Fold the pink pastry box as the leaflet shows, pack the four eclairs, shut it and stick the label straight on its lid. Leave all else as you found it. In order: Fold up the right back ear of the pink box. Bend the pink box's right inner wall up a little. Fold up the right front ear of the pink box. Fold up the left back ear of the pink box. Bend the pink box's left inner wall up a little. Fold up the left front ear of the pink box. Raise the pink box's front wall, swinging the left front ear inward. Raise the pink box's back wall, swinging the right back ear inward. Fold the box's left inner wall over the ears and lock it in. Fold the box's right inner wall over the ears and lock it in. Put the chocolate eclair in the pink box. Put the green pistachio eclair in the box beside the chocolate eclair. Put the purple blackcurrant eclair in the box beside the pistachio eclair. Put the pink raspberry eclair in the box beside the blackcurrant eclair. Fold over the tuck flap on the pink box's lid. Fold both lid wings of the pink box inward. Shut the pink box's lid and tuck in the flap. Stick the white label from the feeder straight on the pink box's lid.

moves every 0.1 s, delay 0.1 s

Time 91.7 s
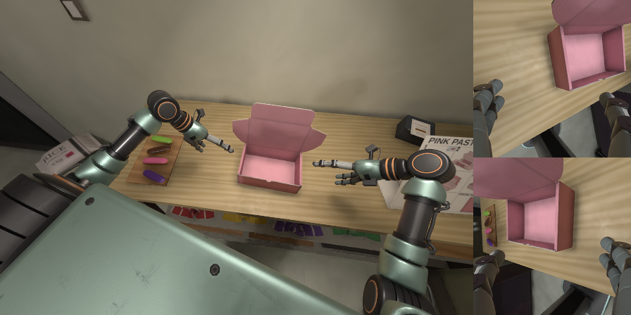C556 R576631324445574539577563490119t500431646i512567647m488568647e580622235 L475631350547588506580460456118t500568647i512433648m488433648e394603292

R500498502502506500500t500503499m500496499 L475506508504508505500i500502499m500502499
R500498501502506499500t500503500i500495500m500496500 L475507508504508505500t500498499i500503499m500502499
R499499501502506500500t500503500m500495500 L474506508504508504500t500497499i500503499m500503499
R499499501502506500500t500503500i500495500m500495500 L474506507504509504500t500496500i500504500m500504500
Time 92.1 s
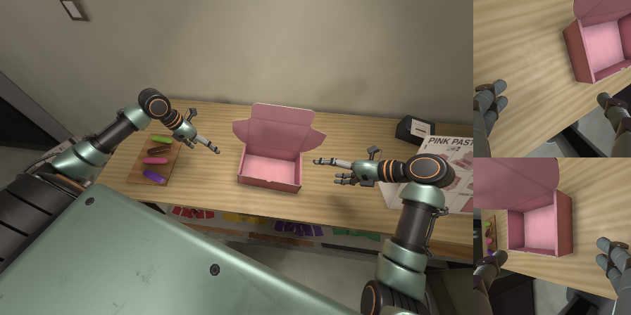C556 R576631325449573545576563485110t500435645i512561646m488563647e579624233 L464634353542590505577467445112t500565646i512437647m488436647e386593293

R499498501502507500500t500503500m500495500 L474506508504509504500i500505500m500504500
R499498501502507500500t500503500i500495500m500495500 L475506508504508504500t500492500i500505500m500505500
R500498501503506500500t500503500i500496500m500495500 L475506508504508505500t500494500i500505500
R500499501503506500500t500508500i500495500m500495500 L475506507503509505500t500493500i500505500m500505500
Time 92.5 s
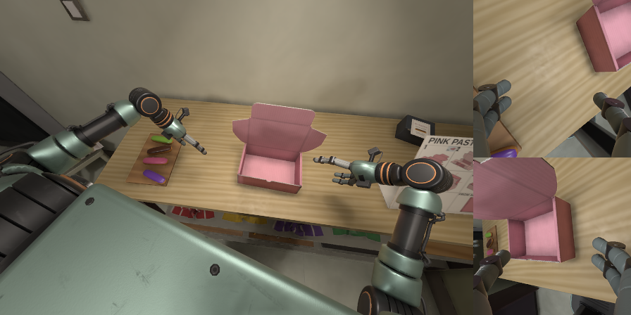C556 R576631326453572552575563480100t500439645i512556646m488557646e576625230 L453637358537593506571475434100t500558646i512442647m488441647e380583293

R500499501502506501500t500504500i500496500m500495500 L475506507503509505500t500494500i500505500m500505500
R499498501502506501500t500507500i500494500m500495500 L475506507503508504500i500505500m500505500
R499498501503506500500t500502500m500495500 L474506508503508504500t500494500i500505500m500505500
R499499501503506500500t500507500i500494500m500494500 L474506508503509505500i500505500m500505500
